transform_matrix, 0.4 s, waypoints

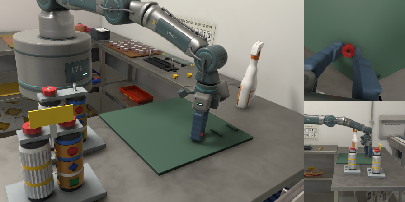R 802 -78 24, 0 0 -100, -17 99 0, 32. Camera 1083 -844 477, -48 78 -41, 83 55 7
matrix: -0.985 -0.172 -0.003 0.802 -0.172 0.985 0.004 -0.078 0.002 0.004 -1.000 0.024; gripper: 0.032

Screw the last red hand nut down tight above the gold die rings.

matrix: -0.985 -0.172 -0.001 0.799 -0.172 0.985 0.003 -0.079 0.001 0.003 -1.000 0.044; gripper: 0.022
